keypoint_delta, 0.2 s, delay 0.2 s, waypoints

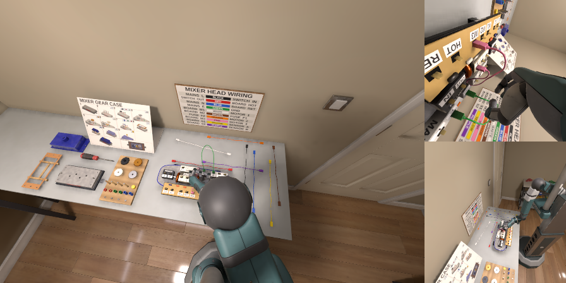R -47 774 316, 26 41 87, -95 -7 31, 9, tips 17 31 106, 17 65 108, 7 44 74. Base. Head 82 58. Camera 930, 0 85 53, 100 0 0

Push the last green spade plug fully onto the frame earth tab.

R505406528483581440497575448t500499500i500499499m500500500 B500500499 E497500
